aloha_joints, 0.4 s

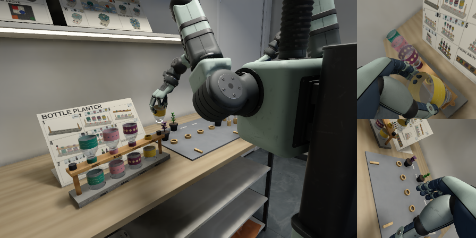R joints 170 -9 -46 121 -69 -34 -42, 388 -237 1132, 1 0 -100, 64 76 1, 81, tips 13 -10 103, 18 89 104, 3 90 105, -11 90 102. L joints 147 0 28 103 68 -40 91, 475 235 1041, 26 0 -96, 34 -94 10, 49, tips 13 -7 105, 20 -69 105, 5 -68 105, -8 -31 53. Torso joints 712. Base. Camera -284 471 1218, 88 -38 -28, -41 -91 -5
[2.568, 0.004, 0.493, 1.799, 1.187, -0.695, 1.596, 0.61, 0.013, -0.007, 0.105, 0.020, -0.069, 0.105, 0.005, -0.068, 0.105, -0.008, -0.031, 0.053, 2.961, -0.151, -0.797, 2.117, -1.199, -0.590, -0.732, 1.00, 0.013, -0.010, 0.103, 0.018, 0.089, 0.104, 0.003, 0.090, 0.105, -0.011, 0.090, 0.102, 0.712, 0.000, 0.000, 0.000]

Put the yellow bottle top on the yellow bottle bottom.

[2.555, 0.062, 0.416, 1.842, 1.198, -0.744, 1.800, 0.42, 0.014, -0.021, 0.104, 0.019, -0.062, 0.104, 0.005, -0.061, 0.104, -0.008, -0.031, 0.053, 2.961, -0.151, -0.798, 2.117, -1.199, -0.590, -0.734, 1.00, 0.013, -0.010, 0.103, 0.018, 0.089, 0.104, 0.003, 0.090, 0.105, -0.011, 0.090, 0.102, 0.712, 0.000, 0.000, 0.000]
